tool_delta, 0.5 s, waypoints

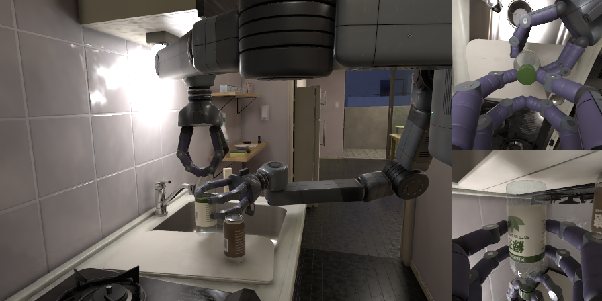R -57 267 779, -80 14 -59, 59 -1 -80, 50, tips 22 -34 175, 22 35 175, -22 34 175, -22 -35 175. L -64 168 755, 0 100 0, 99 0 -12, 21, tips 22 20 176, 22 -21 176, -22 -7 170, -22 7 170. Camera 376, 0 15 99, 100 3 0

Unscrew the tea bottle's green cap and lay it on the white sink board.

R494508575479499497485t500508498i500488498m500489498r500515496 L444456506500500479485t500474488i497537481m500521488r500479488
